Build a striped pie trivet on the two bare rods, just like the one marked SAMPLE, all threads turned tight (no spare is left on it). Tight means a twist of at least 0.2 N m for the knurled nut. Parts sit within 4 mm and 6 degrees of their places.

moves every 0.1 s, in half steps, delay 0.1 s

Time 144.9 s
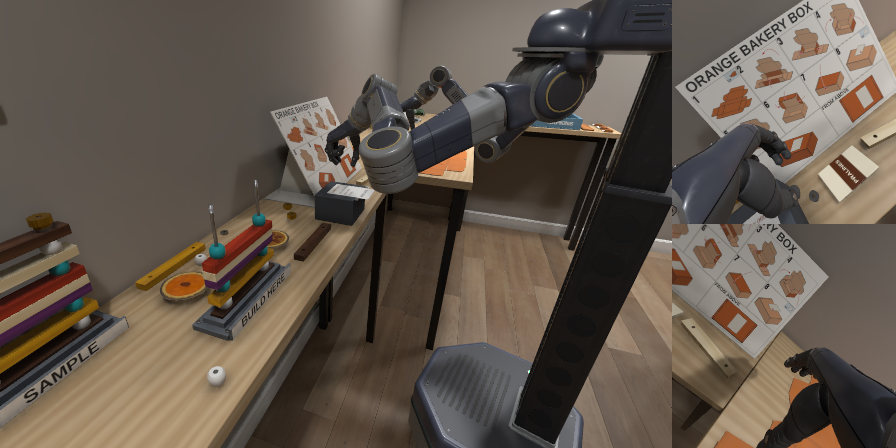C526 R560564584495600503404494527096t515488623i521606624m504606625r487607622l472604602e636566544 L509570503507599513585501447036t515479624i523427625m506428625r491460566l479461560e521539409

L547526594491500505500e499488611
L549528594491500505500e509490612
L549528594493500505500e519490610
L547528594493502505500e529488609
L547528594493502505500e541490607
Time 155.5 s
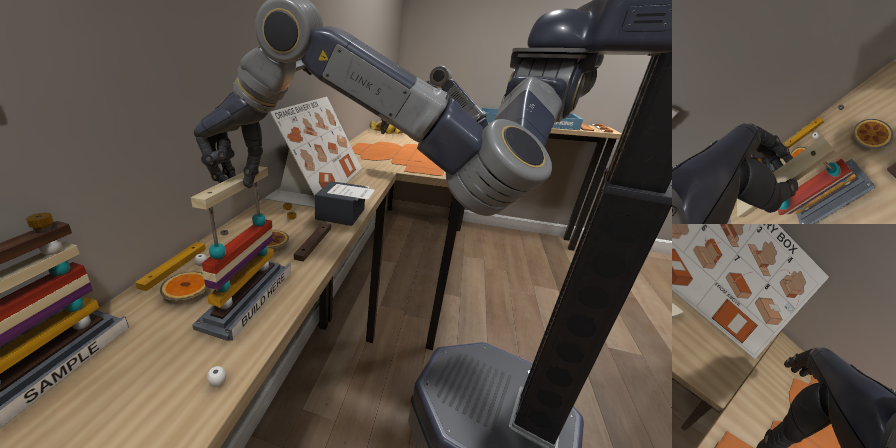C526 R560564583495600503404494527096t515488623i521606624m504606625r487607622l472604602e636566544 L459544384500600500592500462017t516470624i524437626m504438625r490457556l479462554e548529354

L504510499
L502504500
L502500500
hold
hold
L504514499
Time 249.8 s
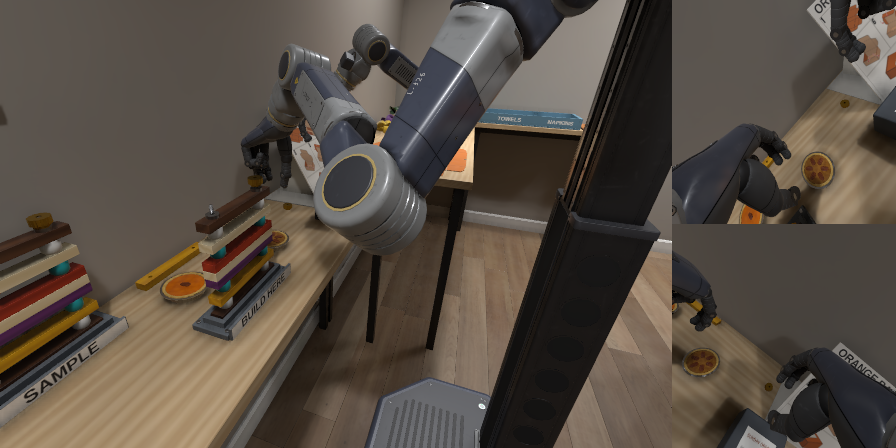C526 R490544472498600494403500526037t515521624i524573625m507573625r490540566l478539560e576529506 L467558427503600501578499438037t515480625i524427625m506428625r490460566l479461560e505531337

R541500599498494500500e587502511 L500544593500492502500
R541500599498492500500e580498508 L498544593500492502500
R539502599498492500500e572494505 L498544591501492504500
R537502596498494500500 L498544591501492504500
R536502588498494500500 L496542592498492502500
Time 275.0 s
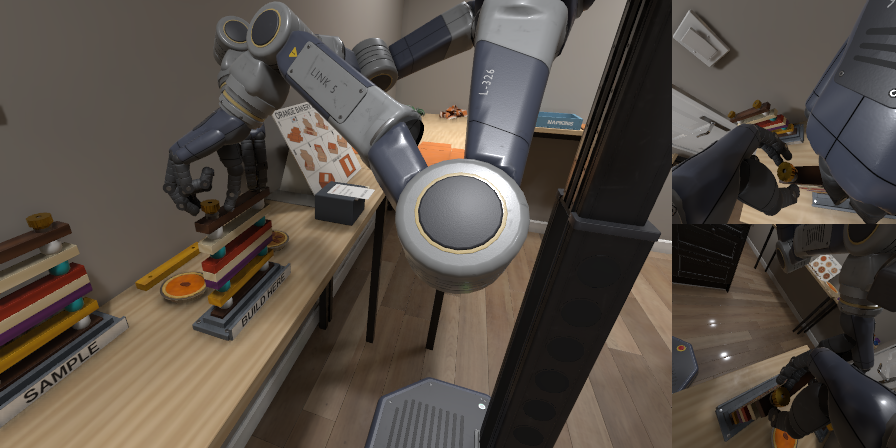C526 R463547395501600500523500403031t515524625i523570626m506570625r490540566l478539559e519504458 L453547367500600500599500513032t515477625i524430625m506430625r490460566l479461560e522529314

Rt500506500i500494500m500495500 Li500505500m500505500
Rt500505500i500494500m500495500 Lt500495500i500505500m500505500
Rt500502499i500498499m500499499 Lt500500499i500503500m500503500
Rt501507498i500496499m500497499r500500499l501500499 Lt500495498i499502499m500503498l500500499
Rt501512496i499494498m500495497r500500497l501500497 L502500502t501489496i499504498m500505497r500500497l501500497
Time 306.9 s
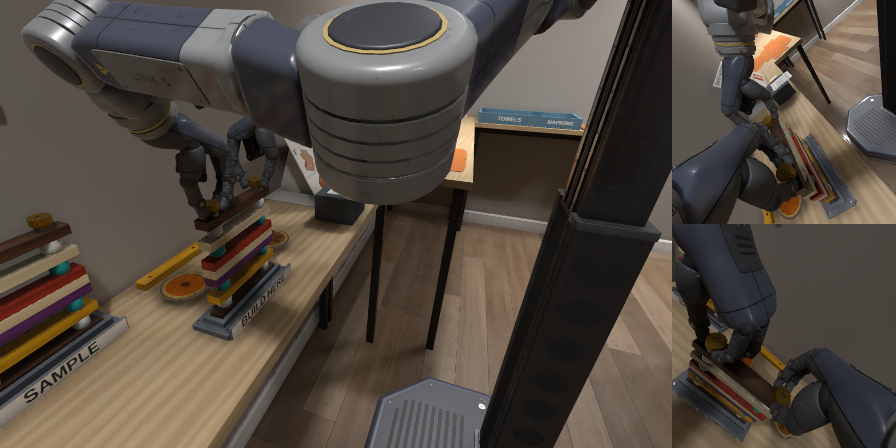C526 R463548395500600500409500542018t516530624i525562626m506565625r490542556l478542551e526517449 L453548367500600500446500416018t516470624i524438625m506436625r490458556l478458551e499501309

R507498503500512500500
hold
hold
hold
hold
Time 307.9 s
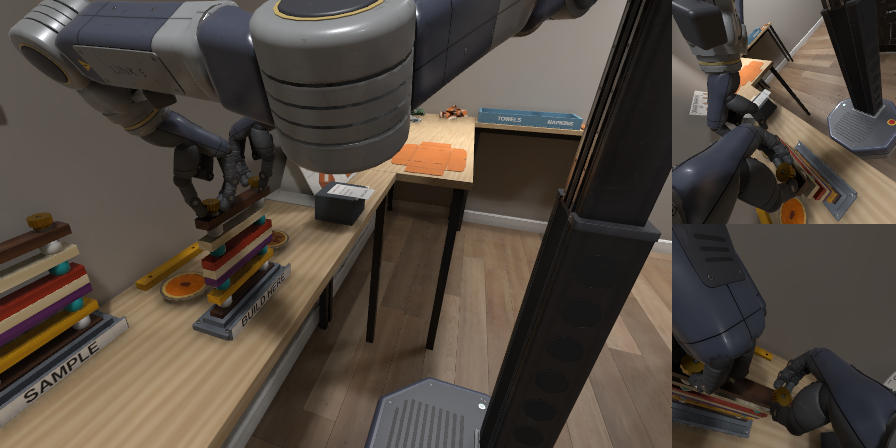C526 R463548395500600500415500553018t516530624i525562626m506564625r490542556l478542551e526516447 L453548367500600500437500422018t516470624i524438625m506436625r490457556l478458551e498501310

hold
hold
hold
R505498503500492500500t500509498i498495498m500495498r500501500 L505500503500494502500t499491498i499503499m500504499
R507498503500480500500t500503499i499498499m500498499 L504500501500482500500t500497500i500501500m500501500
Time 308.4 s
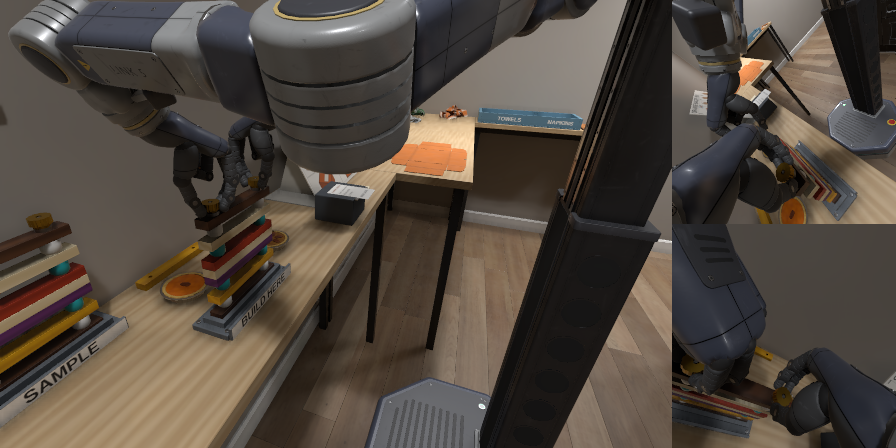C526 R463548395500600500414500551018t516530624i524562626m506564625r490542556l478542551e526516448 L453548367500600500438500421018t515470624i524438625m506436625r490457556l478458551e499501310

R507500503500450500500t500499500i500501500m500501500r500499500 L502500502500450500500t500501500i500499500m500499500
R505500503500418500500t499498500i501502500m500502500r500499500 L502500502500418500500t501502500i500498500m500498500e562530458
R505498503500402500500t499497500i500502500m500504500 L505498503500402500500t500503500i500496500m500497500
R505498503498400500500t499496500i500503500m500505500e515510575 L505498503500400500500t500502500i500496500m500496500e579530460
R504498501498398500500t499495500i499507500r500499504l500499501 L502498502500400500500t501502500
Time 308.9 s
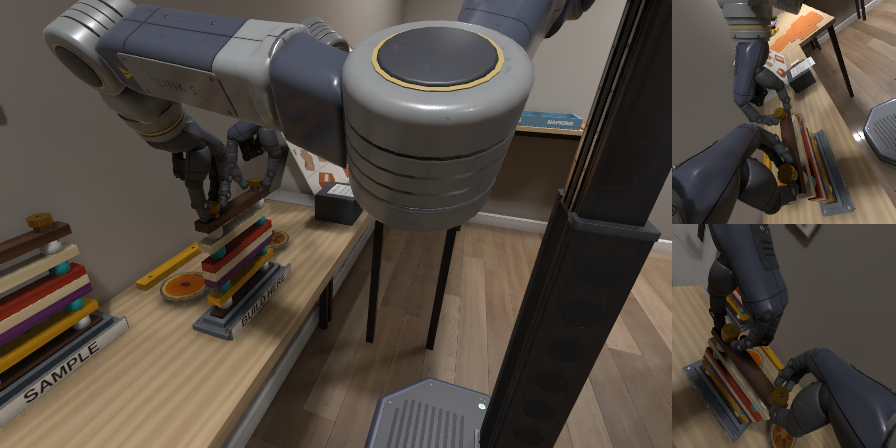C526 R463548396500600500401501483026t516526624i525566626m506569625r490542556l478542551e529521464 L453548367500600500505500400027t515475624i524434625m506432625r490457556l478458551e515508300

R502498502498398500500t499497500i499505500l500498505 L502498500500400500500t501500499m500499500
R500498502498402500500r500499507l500499504 L502498500500400500500i500498500r500500501l500500501
R500496500498404500500 L504498501500402500500t500501500i500498500m500499500r500500503l500502504
R502496500498404500500r500500504l500500502 L504498501500404500500i500498500r500501503l501503504
R502496500498404502500r500500502 L502498502500406500500r500502506l500501504
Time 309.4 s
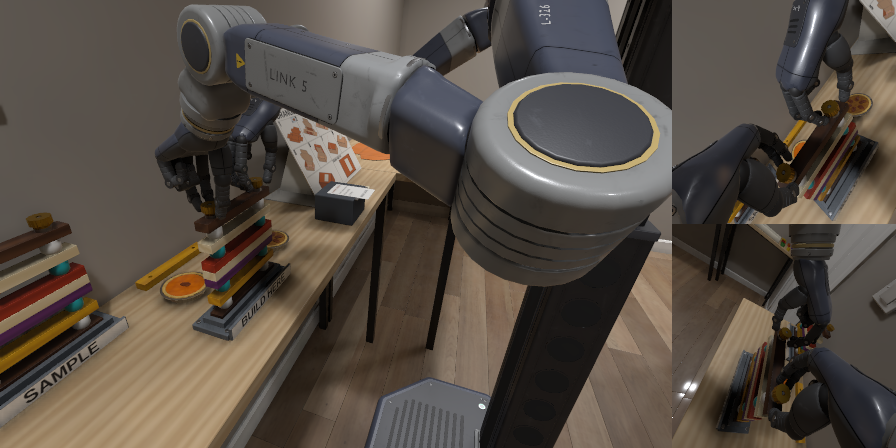C526 R463548396501600501453501412032t515523624i524571626m506570625r490540564l478540556e527516471 L453548367500600500583500444030t515476624i524431625m506430625r490458558l478460554e528515298

R502498502498404500500r500500502 L500500502500404500500i500499500r500500504l500500502e473534536
R502498502498404500500l501500502 L500500500500402500500r500500504l500500502
R502496500496434501500 L502498500498432500500r500500502
R502496500498474500500 L504498499498470500500r500500502l501500502
Rl500499501 Lr500500502
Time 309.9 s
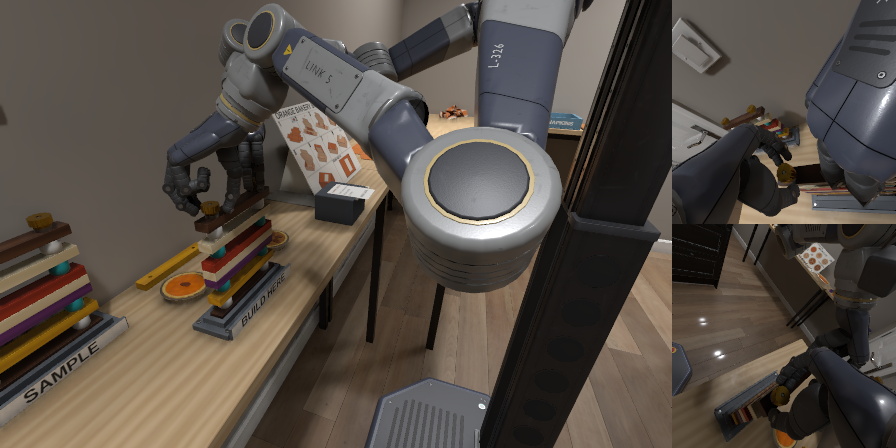C526 R463548396501600499517499401032t515523624i524571626m506570625r490540566l479540559e520506461 L453548367499600500600501507031t515477624i524430625m506430625r490459564l478461557e521522307

R506498501500500502500 Ll501500502
Lr500501501
Lr500501501
Ll500500501
hold
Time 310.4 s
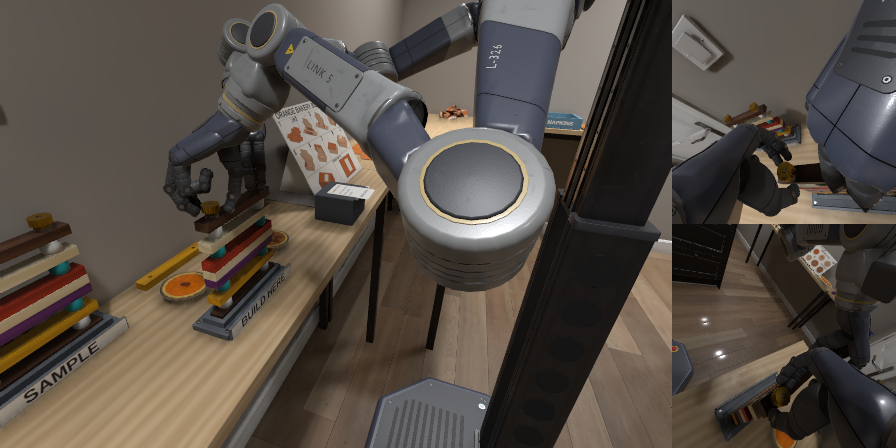C526 R463548396500600500517500401032t515523624i524571626m506570625r490540566l478539559e520506461 L453548367500600500600500507031t515477624i524430625m506430625r490460566l479461559e521522307

Rt500506500i500494500m500493500 Lt500494500i500505500m501506500
Rt500510500m500490500 Lt500499500i500500501m501500500
R503500504t500504500i500493500m500495500 L502500502t500495499i500502500m500502499r500500499l500500499
Rt500501500i500494500m500500499 L502500502t500497500i500504500m500505500r500500501l501500500
Rt501504499i500497499m500497498 Li500505500m500504501r500500501
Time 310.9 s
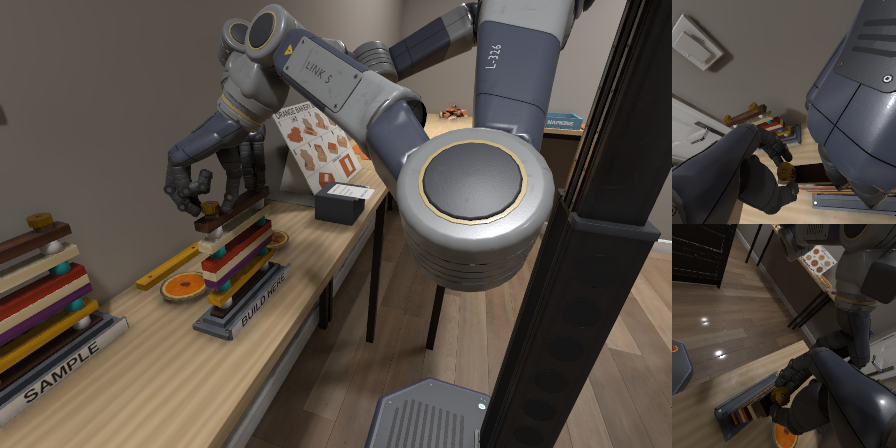C526 R463548395500600499517499401021t515528625i524564626m506565626r490540566l478539559e520506461 L453548367500600500600500507023t515472624i524433625m506433625r490460566l479461559e521522307

Rt501510497i499496498m500494498r500500497l501501498 Li500505500m500498501l500500501
Rt501513496i499494497m500492497 Lt500501500i500501500m500501500
Rt501508498i499496499m500494499r500500497l501501497 Lt500495499i499502499m500504498r500500498l500500499
Rm500494498r500500497 Lt500493498i499503498m500506498r500500497l501500497
Rt500508498i499495499r500500497l500500498 Lt500494499i499503499m500504499
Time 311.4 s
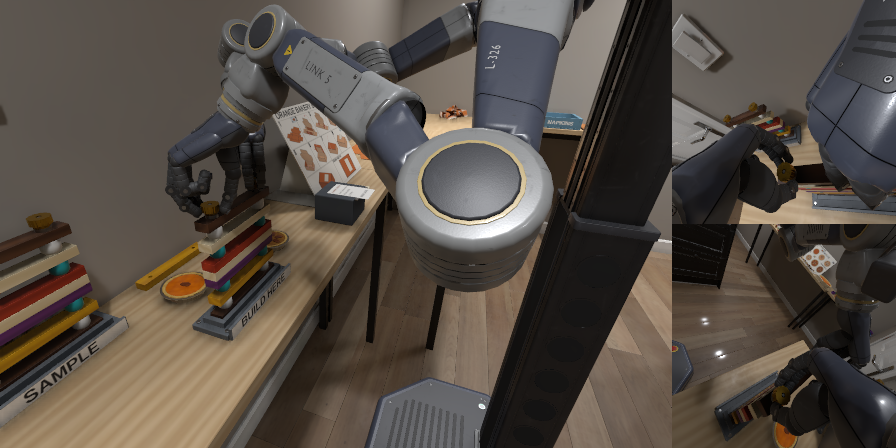C526 R463548396500600500517499401019t515530624i524564626m506565625r490540562l479540556e520506461 L453548367500600500600500507020t515470624i523436625m507435625r490460565l479461559e521522307

R504498501500514500500t500509497i499494498m500493497r500500497l500500498 L504498501500516500500t500494498i500504499m500504498r500500497l501500497
R504500501502550500500t501511497m499492497r500500497l500500498 L502498502500554500500t500493498m499505498r500500497e525474466
R505500503502580500500t501508498i499496499m500494498l500501498 L504498501500584500500r500500497l500500498
R505498503500590500500t501509498r500501497l500501498e534542551 L504496499500594500500t500492498i499504499m500506498r500500497l500500498
R505498503498592500500t501511497i499495499m500493498l500501498 L504496499500594500500t500490498i499505499r500500497l500500498
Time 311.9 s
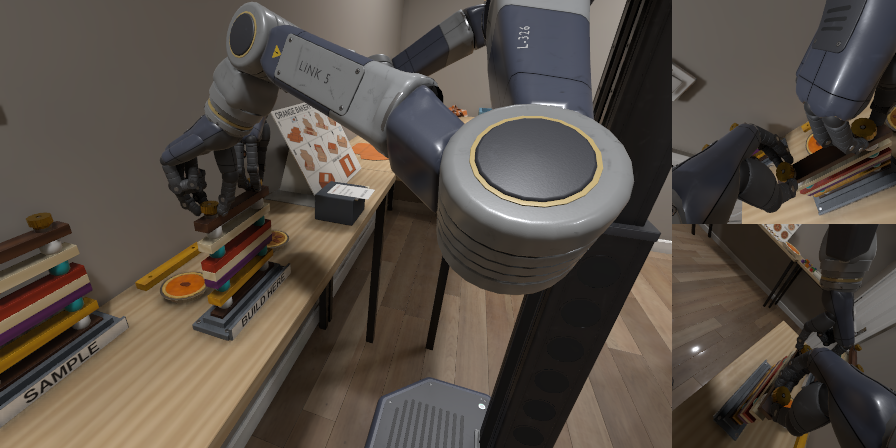C526 R463548396501600500467500405019t515530624i524564625m507565625r490540558l479541553e526514470 L453548367501600499590499455019t516470624i524437625m506435625r490460561l479461555e527515299

R503500504500590500500t501512497i499494498m499492497l500501498 L502498500502594502500t500489497m500507498l500499498
R500500502500590500500i499493498r499501499 L500498502502594502500r500499497l500499498
R502500502500594500500 L500498502502596502500l500499498
R503500504500596500500r499502499 L502498502500600500500t499489497
R503500504502598500500 L502498502500604500500
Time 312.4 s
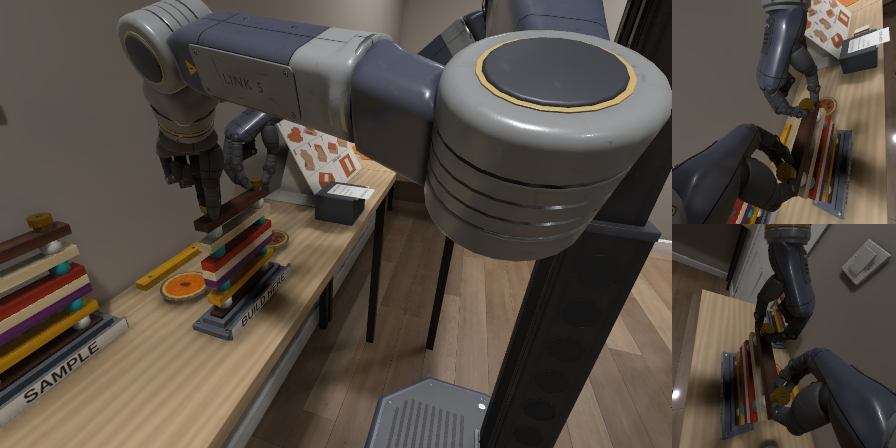C526 R463548395500600499407500463018t515531624i524564625m506565625r490542556l478542551e529520469 L453548367500600499521499402018t516469624i524437625m506435625r490459557l478459552e518507298

R503498504502600500500 L503498504500604502500r499499499l500499499
R501498504500600502500e480480424 L503500504500604502500e416468547
R503498504500598502500t500510497i499494498 L503500504500600500500
R505498503500566500500t500507498i499496499m500495498 L505498503500568500500r500498499
R505498503500526500500 L505498503500528500500
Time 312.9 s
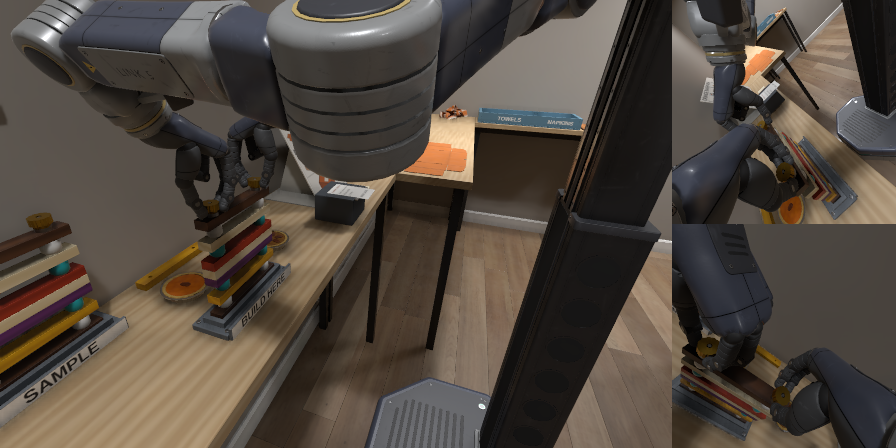C526 R463548395500600499410500544019t515530624i524563625m506564625r490543556l478542551e526517451 L453548367500600501440501420018t516470624i524438625m506436625r490458556l478458551e499500309

L505500503
Rt500509498
Rt500511497i499495498m500494498
Rt500512497i499494498m500493498 Lt497489497
Rt500511497i499495499m500494498 Lt498490497i499504499m500505498
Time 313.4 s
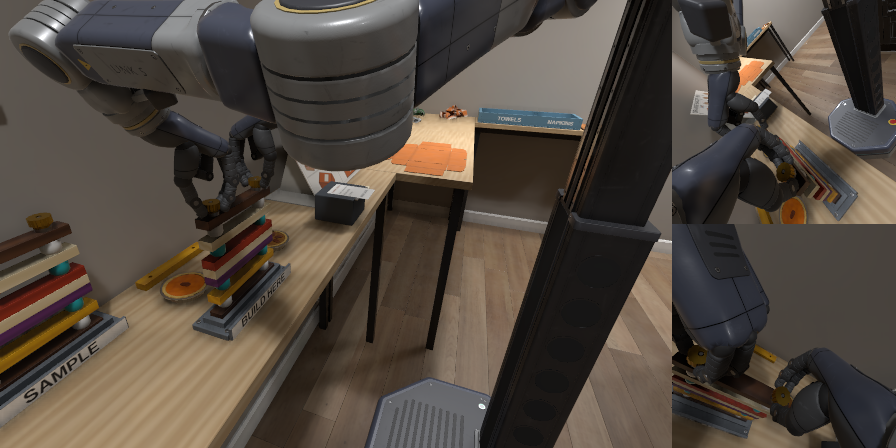C526 R463548396500600500411500546019t515530624i524563625m506564625r490543556l478542551e526517450 L453548367500600501438500422018t516470624i524438625m506436625r490457556l478458551e498500310

R502498502500496500500t500504499i500498500m500498499 L502500502500496500500t499496499i500502499m500502499
R502498502500488500500t500499500i500501500m500501500 L503500504500488500500t501500500i500499500m500499500
R504500501500458500500t500498500i500502500m500502500 L505500503498458500500t501502500i500498500m500498500e529510475
R505500503500426500500t500497500i500503500m500503500 L504500501498424500500t500502500i500496500m500497500
R505498503500408500500t500496500i500504500m500504500e512514577 L504498501500404500500t500502500i500495500m500495500e576528452
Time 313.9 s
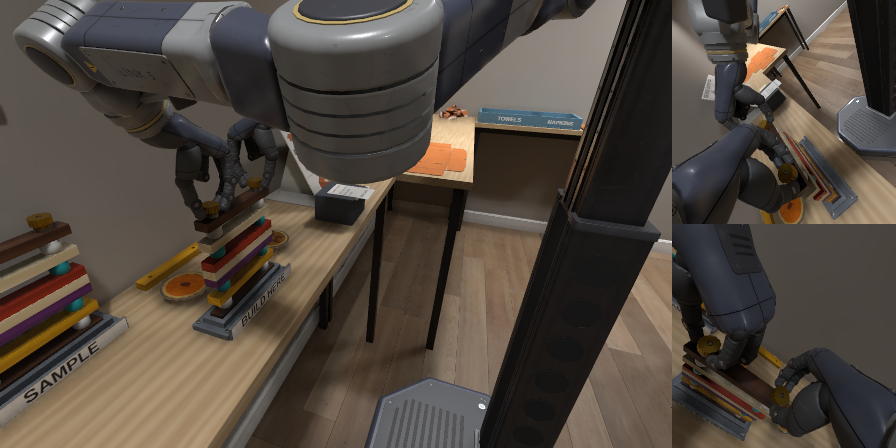C526 R463548396500600500402500518024t515527624i524566625m506566625r490543556l478542551e527519457 L453548367500600499465499406024t516474624i524436625m506434625r490457556l478458551e505503305

R504496501498404500500 L504496501500400502500t500502500
R504498501498404500500i500503500m500502500r500498502l500499501 L504498501500400500500e575522464
R502498500498404500500t500499500r500498506l500499503 L502498502502400500500t501501499
R500498500498404500500t500499500m500501500l500499504 L502498500502402500500i500499500r500502502l500501502
R500498502498406500500 L502498502500404500500t499501500i500498500r500501504l500501503e543542504
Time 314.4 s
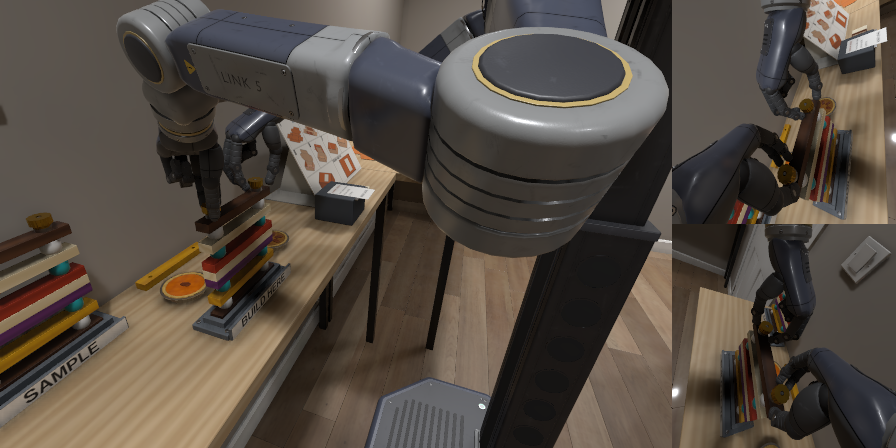C526 R464548396501600501425501434030t515524624i524570626m506570625r490541561l478541554e529519472 L453548367500600500554500416030t517476624i524432625m506430625r490457556l478459551e524509296

R500498502498408500500r500500502l501498503 L502498502500406500500r500503505l501503504
R502498502498410500500r500500502l501499504 L502498502500404500500r500501506l501501505
R502496500498408500500l501499503 L502498500500402500500
R502498500498406500500r500500502 L502500500498402500500r500500504l500500503
R504496499498428500500r500500502l500500502 L502500500498426500500
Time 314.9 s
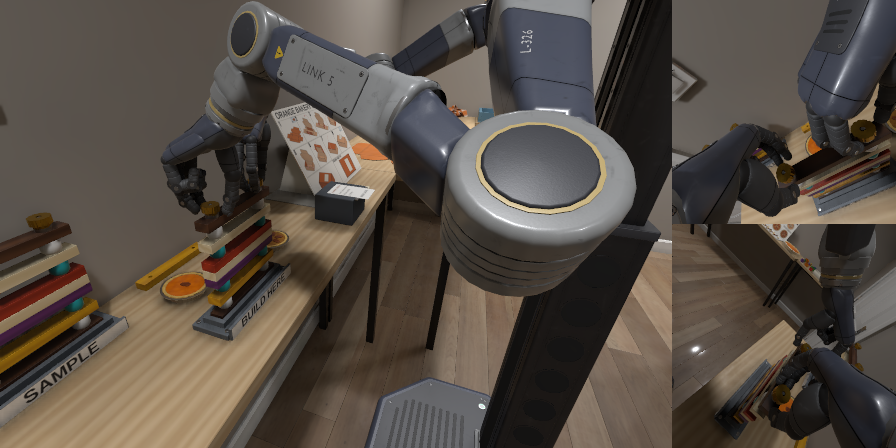C526 R463548396501600500501500400031t515524624i524570626m506570625r490541564l479539558e521508465 L453548368500600500599500490032t515477624i524430625m506430625r490460564l478461557e524521304

R504496499498466502500 L502498500500464500500r500500502l500500502
Rr500500501
Lr500500501
hold
hold
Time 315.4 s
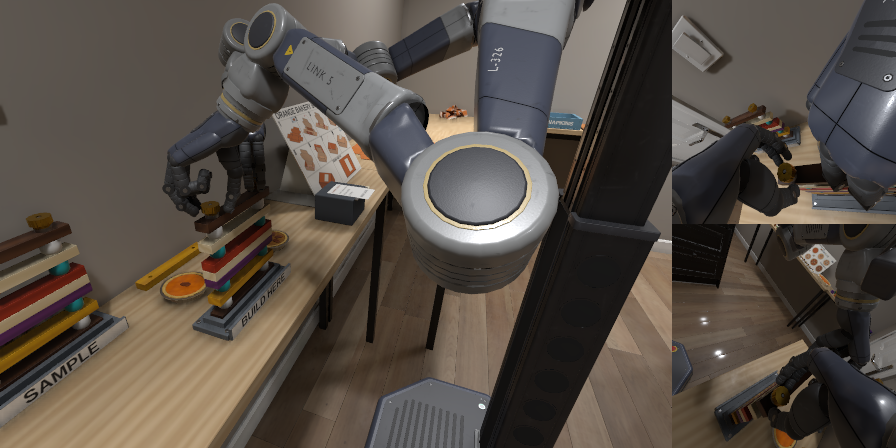C526 R463547396500600500516500401031t515524624i524570626m506570625r490541566l478539560e520506462 L453548367499600500600501505032t515477624i524430625m506430625r490460566l478461559e522523307

hold
R502502502
hold
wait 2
Rt500504500i500494500m500495500 Lt500496500i500504500m500504500
Rt500509500 L502500502t500495500i500505500
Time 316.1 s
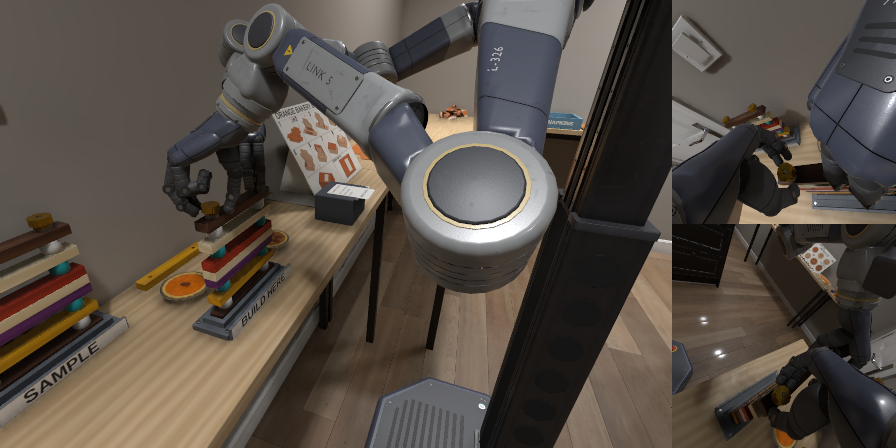C526 R463548396500600500516500401031t515524624i524570626m506570625r490541566l478539560e520506462 L453548367500600500600500505031t515477624i524430625m506430625r490460566l478461559e522523307

R502500502i500494500m500495500 Li500501500m500502500r500500499
Rt500503500i500494500m500499500 Li500502500m500503500r500500501
Ri499498499m500498499 Lt499497500i500504500m500504500r500500501
Rt500506498i499496498m500496498r500500499l501500498 Lt499497500i500504500m500505500
Rt501511497i499494498m500494498r500500497 Lt500496500i500504500m500499500
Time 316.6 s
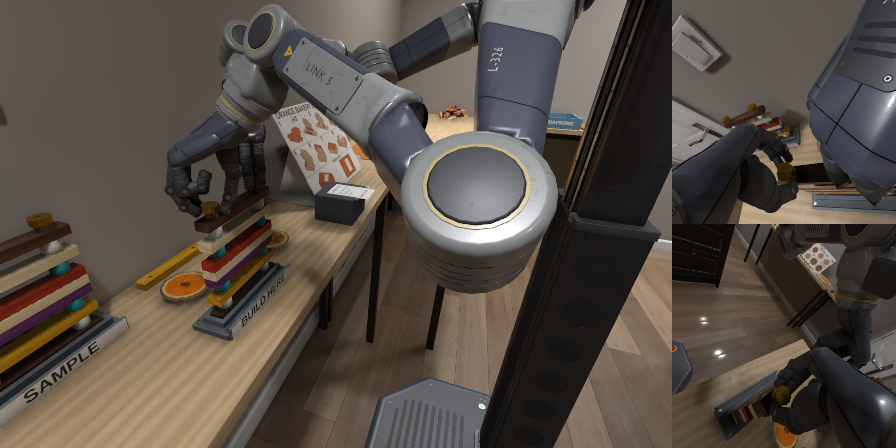C526 R463548396500600500516500401020t515529624i524564626m506566625r490541566l478539560e520506462 L453548367500600500600500505021t515471624i524436625m506435626r490460566l478461559e522523307

Rt501509498i499495499m500496499l501500497 Lt500498499i499500500m500502499r500500499
Ri499495499m500495499r500500497 Lt501493498i499503499m500504498r500500498l501500499
Rr500500497l501500497 Lt501489496i499505498m500508497r500500497l501500497
R502498502500508500500i499494498 L504500501498510500500t501491498i500504499m500506498r500500497
R503500504500542500500t501509497r500500497l500500498 L504498501498544500500r500500497l501500497
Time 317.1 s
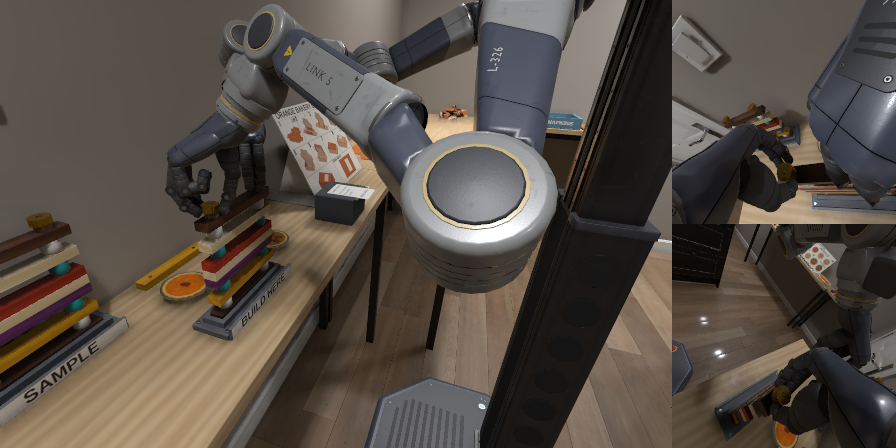C526 R463548396500600500515500401019t515531624i524564625m506565625r490540561l479539556e520506462 L453548367500600500600500504019t515470624i524437625m506435625r490460564l479460557e522523307

R505500503500574500500l500500498e529540556 L504498501500576500500t500492498i499504499r500500497e532464455
R505498503500588500500t501510497m500495498r500501497l500500498 L504498501500590500500t499491498i499505499m500506498r500500497l500500498
R504498501500590500500t501511497i499493499m500494498l500501498 L504498501500594500500t499490497i499506498m500507497r500500497l500500498
R502498502500590500500t501512497i499492498m500493497r500501498 L502498502502596500500t499488496i499506498m500508497r500500497l500500498
R502498502500590500500r500501498l500501499 L500498502502594502500r500499497l500499498
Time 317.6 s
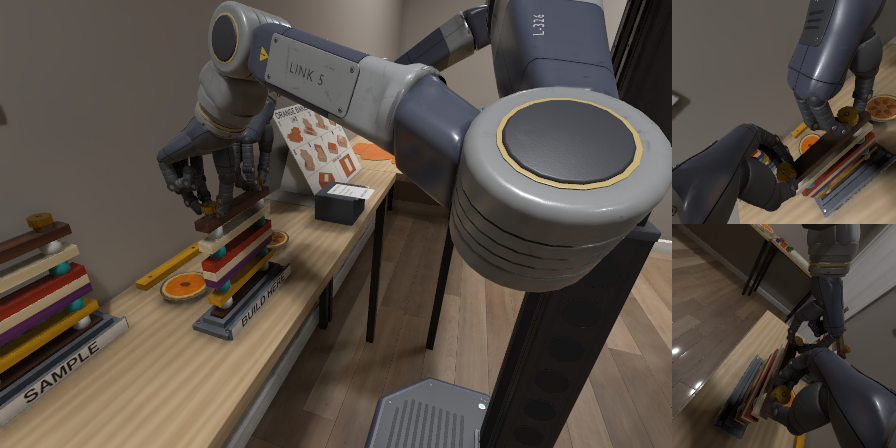C526 R463548396500600500448500415018t515531624i524564626m507565625r490541558l479540553e528516473 L453548367501600499577499437018t516469624i524437625m506435625r490460560l479460554e526512297

R503498504500590500500l500501499 L500498502502594502500m500507498l500499498
R503498504500590502500i498493498r500501499 L502498502500594500500t499488497
R503498504500592502500 L504498501500594502500r499499499l500499499
R503498504500592500500e485494444 L505498503502596502500
R503498504500590500500 L505500503500596500500t498490497i499504499m500506498r500499499l500499499
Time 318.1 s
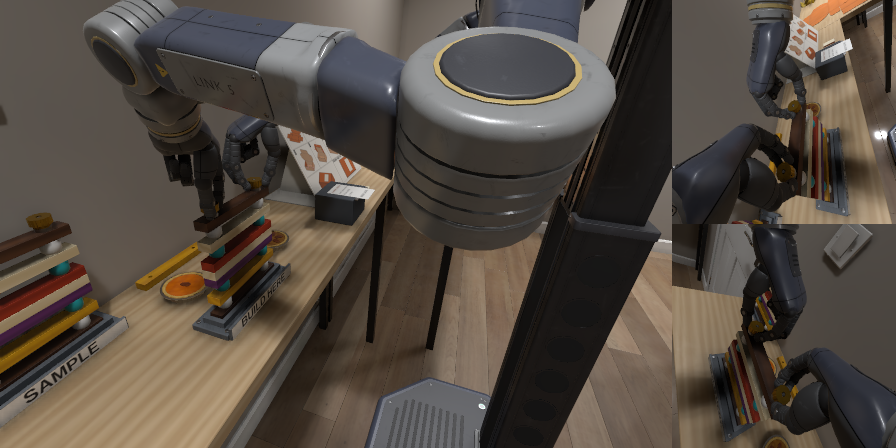C526 R463548395500600500402500482018t515531624i524564626m507565625r490542556l478541551e528519465 L453548367500600500501500400018t516469624i524437625m506436625r490459557l478459552e512506301

R501498504500582500500 L503500504500586500500t499488497m500507498r500499499
R503498504500550502500 L503500504500552500500i499505499r500498499e456478527
hold
R505498503 Lt499487496
L507500503
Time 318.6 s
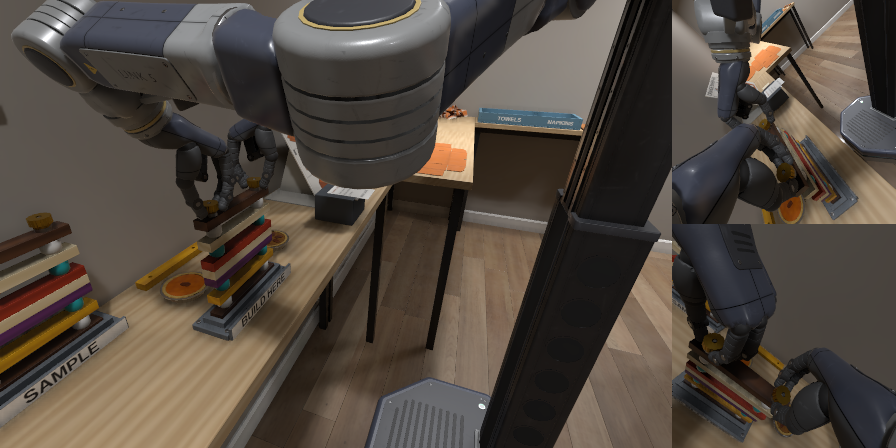C526 R463548396499600500404499529018t515531624i524564626m507565625r490542556l478541551e526518456 L453548367500600501452501412018t516470624i523438625m506436625r490457556l478458551e502502307

hold
hold
Rt501509498i499495499m499495499r500501500 Lt499491497i500503499m500505498
Rt500503500i500499500m500499500r500501500 Lt500497500i500501500m500501500
Rt500499500i500501500m500501500r500499500 Lt500501500i500499500m500499500
Rt500498500i500502500m500503500r500499500 Lt500502500i500497500m500497500
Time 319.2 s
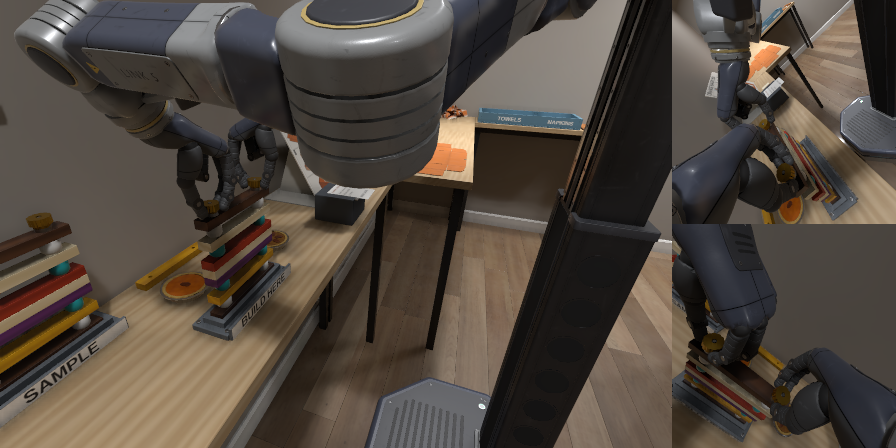C526 R463548396499600500404499529020t515530625i525564626m507566625r490543556l478541551e526518456 L453548367500600500453500412020t516472624i524438625m506436626r490457556l478458551e502502307

Rt500497500i500503500m500504500 Lt500503500i500496500m500496500
Rt500496500i500505500m500505500 Lt500503500i500495500m500495500
Rt500495500i499505500m500502500r500498503l500499504 L502498502t499503500i500495500m500496500r500501502l500501501
R504498499500500500500i499503500m500501500r500499506l500499503 Lr500502506l501502505
Rt500498500r500499505l501498504 Lr500501504l500502504
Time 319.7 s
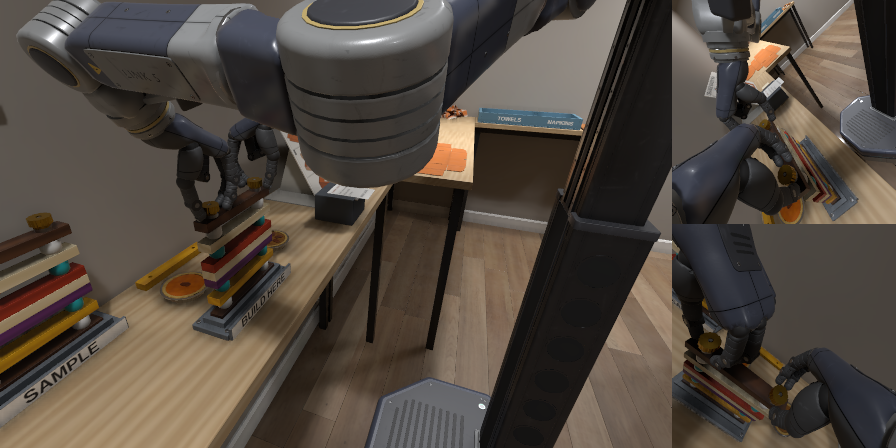C526 R463548396499600500404499529031t515524625i524571626m507570625r490540559l478540554e526517456 L453548368500600500453500412031t515477624i524431625m506430625r490458558l478459552e502502307

Rl501499504 Lr500503504l501501506
R502498502500490500500r500500502l501499504 L502498502500490500500r500501505
R502500502500456498500r500500502l500500503 L502498502500456500500i500499500l501501504
R502500502500424498500r500500502e510508563 L504498499500420500500l500500502e565526462
R505498503500408500500r500500502l500500501 L504498499500404500500r500500502l500500501
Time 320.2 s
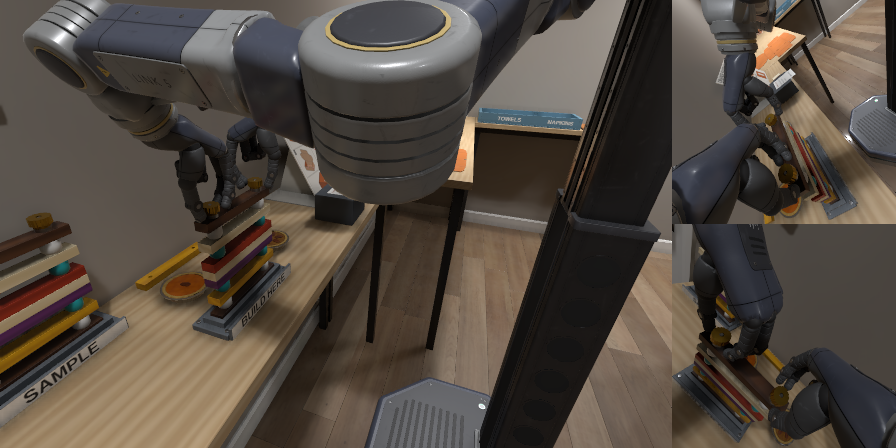C526 R463548396501600500400501499032t515523625i524571626m507570625r490540564l479539559e527519462 L453548367500600500482500402032t515477624i524430625m506430625r490460565l479461559e509505302

R506496501498404502500r500500502 L504496501500402500500r500500501
R504498501498404500500 L504496501500400500500e567516472
R500498502498406500500 L502498502500402500500
R498498502498408500500 L502500502500404500500
R500498502498410500500 L502500502500406500500
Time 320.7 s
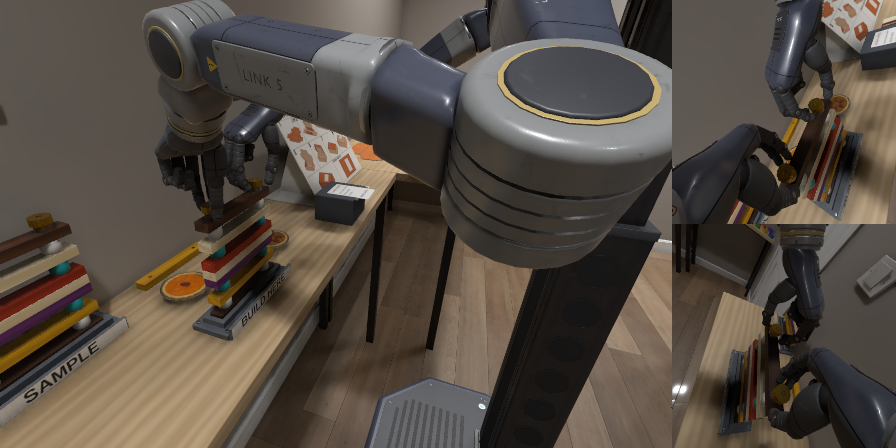C526 R463548396500600501437501422032t515523625i524571626m507570625r490540566l479539559e528517473 L453548367500600499567499426033t515477624i524429625m506430625r490460566l479461560e526510296

R502498502498410500500 L502498502500406500500
R502498500498410500500 L502498502500404500500
R502498500500410500500 L502498502500406500500
R504498499500414500500 L500498500498410500500
R504496501498440500500 L502500498498436500500
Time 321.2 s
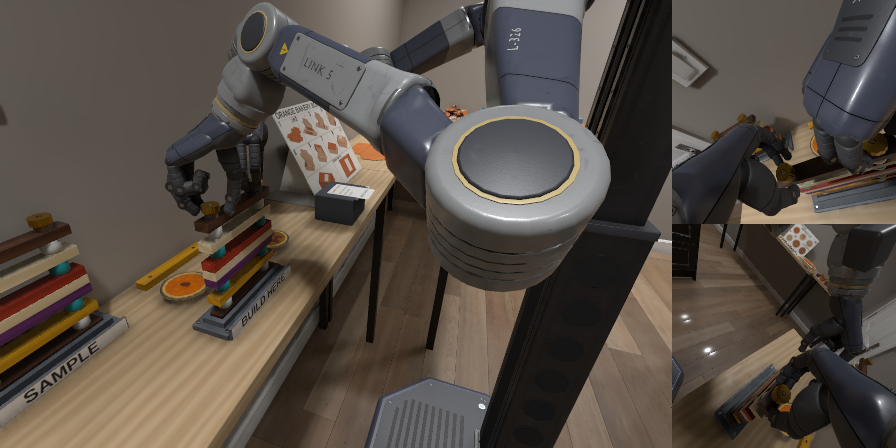C526 R463548396501600501515500401032t515523625i524571626m507570625r490540566l479539559e519505462 L453548368500600500600500503033t515477624i524429625m506430625r490460566l479461560e521520305

R504498501498474502500 L504500499498472500500
R505500503500494502500
L504498501
Rt500502500i500496500m500498500 L502498502500500498500t500498500m501502500
Rt500506500i500493500m500495500 Lt500495500i500504500m501505500
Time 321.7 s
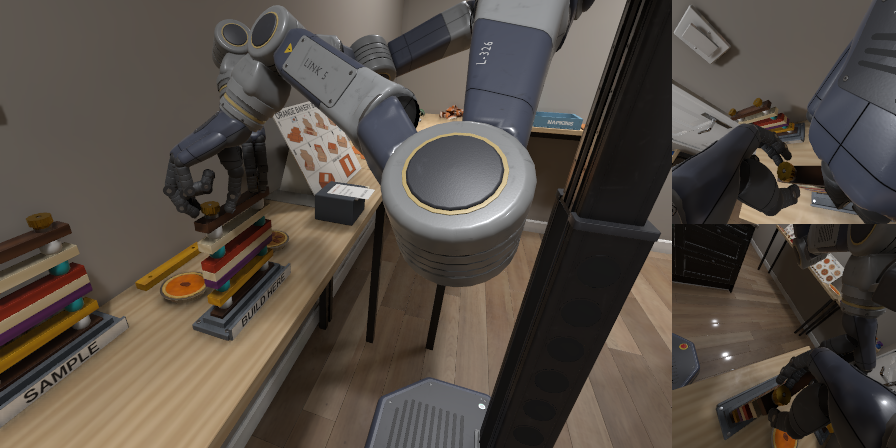C526 R463548396500600500526500403031t515524625i524570626m507570625r490540566l479539559e518503459 L453548367500600500599500516032t515477624i524429625m506430625r490460566l479461560e519521308

Ri500493500m500495500 Lt500495500m500505500
Rt500505500i500493499m500495500 Lt500495500i500504500m500505500
Rt500505500i500498499m500500499 L504500501t500495500i500504501m500501500
Rt500501499i500497499m500499499 Lt500496500
Rt501513496i499492498m499493498r500500499l500500499 Lt500501500i500505500
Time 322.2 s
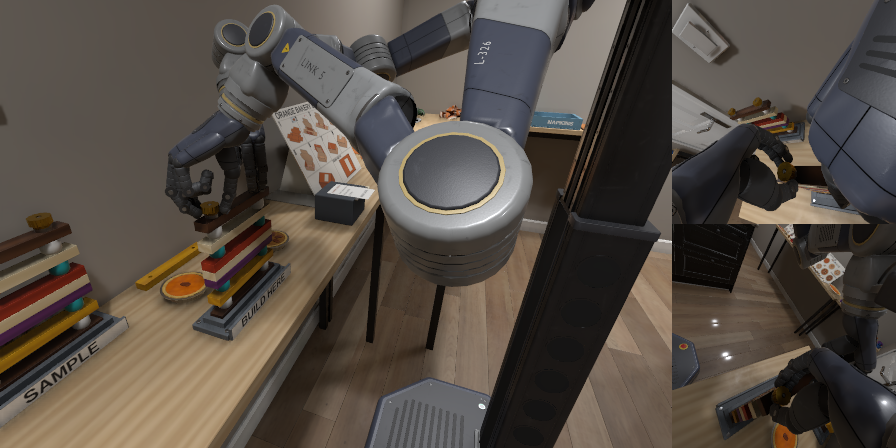C526 R463548396500600500526500403021t515530625i524564626m507567625r490540566l479539559e518503459 L453548367500600500599500516021t515470625i524435626m507433626r490460566l479461560e518521308

Rt502523491i498485495m499487495r500500497l501500497 Lt500497499i500503499m500503499
Rt503529488i497482494m499484493 Lt501485496i499508498m499509497r500500498l500500499
Rr500500497l501501497 Lt502474491i498512496m499513495r500500497l501500497
Rm500486494r500500497l501500497 Lt503469487i498516494m499515493
Rt503519493i497488496m500490496l500500498 Lr500500497l501499497
Rr500500497l500500498 Li497516494m500516493r500500497
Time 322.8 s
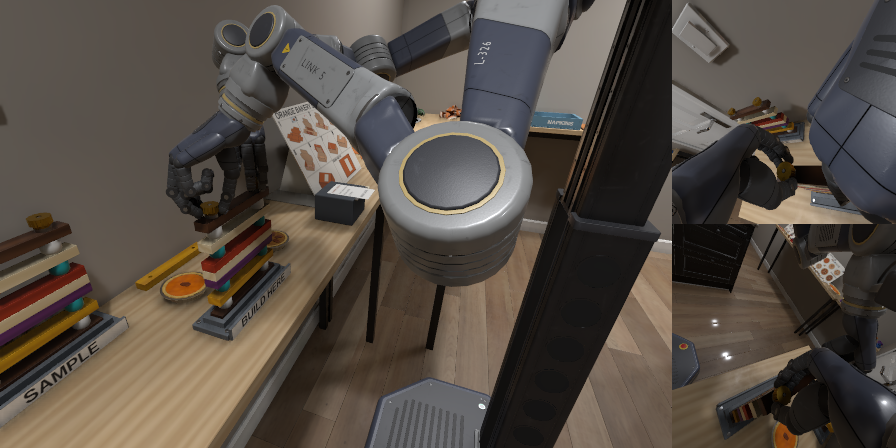C526 R463548396500600500526500403016t515532624i524562626m506564625r491540561l480539555e518503459 L453548367500600500599500516016t516468624i525437625m506435625r490460563l479461557e518521308

R502498502500518500500l500500498e505508519 L502498502500520502500l500500498e512488484
R502498502500546500500r499501497l500501498 L502498500500548502500r500500497l500500498
R504498501500562500500 L504496499500564500500
R505498503500564500500 L504496501500568500500r500499497l500499498
R505498503500564500500r500501499l500501499 L504498501500568502500e521462466
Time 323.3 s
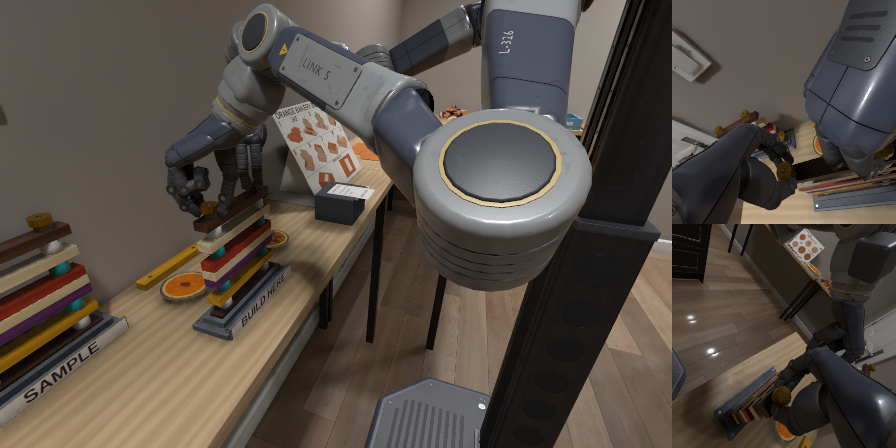C526 R463548396501600500492500400017t514531624i524562626m506564625r490541557l479540552e523510469 L453548367501600500598499480016t516468624i524437625m506435625r490460559l479460554e525516300

R502498502500564500500 L502498502500568502500
R502498502500564500500t504521493r500501499l500501499 L502498500500568500500r499499499l500499498
R503498504500566500500r500501499l500501499e513514518 L502498502500570500500
R503498504500566500500t504520494 L502496502500570502500
R503498504500566500500t504522492i498486495m500488495r500501499 L505498503502568502500r500499499
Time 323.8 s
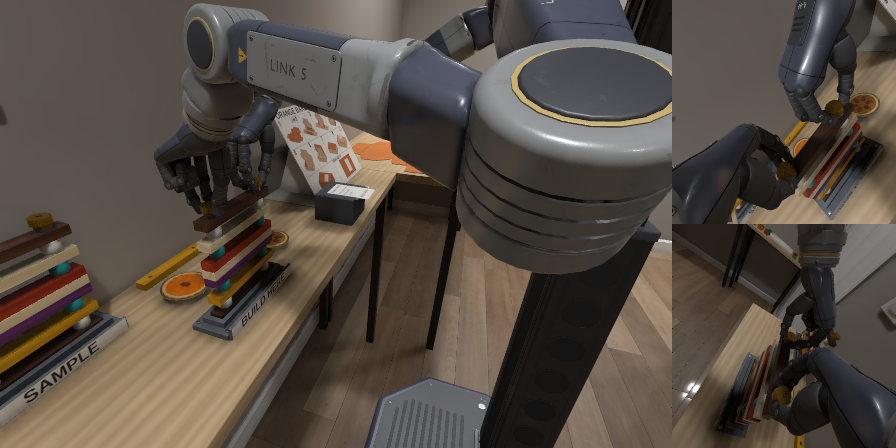C526 R463548396500600500437500422017t514531624i524562626m506565625r490542556l478542551e528516474 L453548367500600499567499425016t516468624i524437625m506435625r490459557l478458551e525507295

R505498503500566500500t504524491i498485495 L504498501502568500500
R504498501500564500500t505525490m499487495 L504498501500568500500
R502498502500546500500t506528489i496484494m499485494 L505498503500550502500m499515494r500499499
Rt507528488m499484493 Lt498480493i498512496m500511496
Ri497487495 Lm500512495
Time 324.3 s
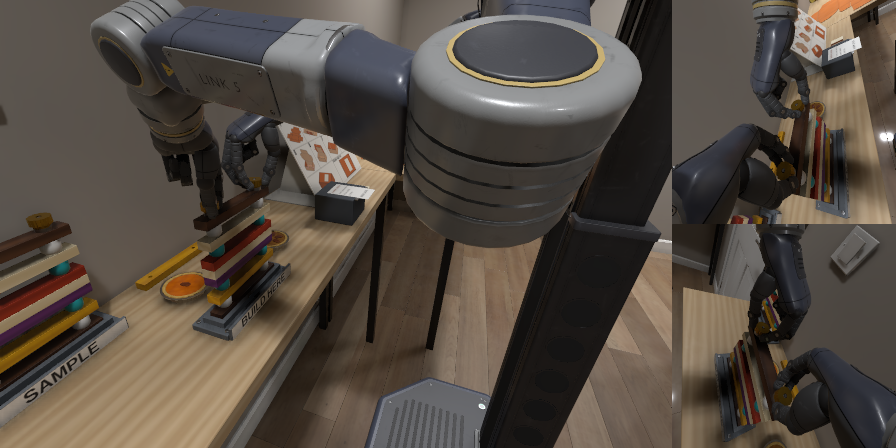C526 R463548395500600499407500462016t514532624i524560625m507565625r490543556l478542551e528518471 L453548367500600501519501402016t518467624i524437625m505435625r490457556l478458551e518506298

Lt498477491i498513495m500514494
L504500501t499473489i497515495m500515494
R501498506 Lt499471488m500516494
R501498506502502500500 L502500502500502500500m500516493
R501498506502514500500 L502500502500512500500
